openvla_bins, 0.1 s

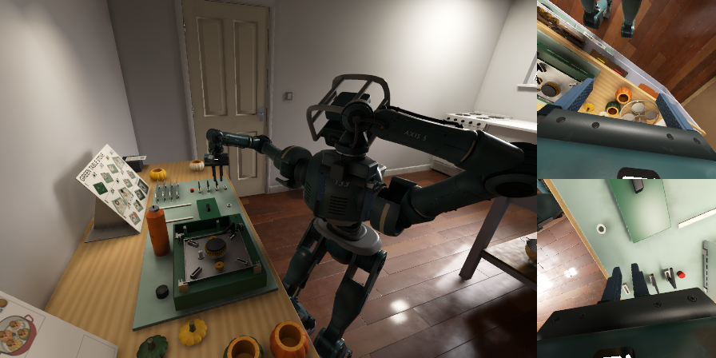R -243 -2 1162, -2 91 41, -98 6 -17, 18. L 174 61 576, -3 91 42, 67 33 -67, 110. Base. Camera 618, 2 -91 -42

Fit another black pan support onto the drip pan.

122 123 145 128 122 126 43 128 128 128 128 128 128 255 128 128 128
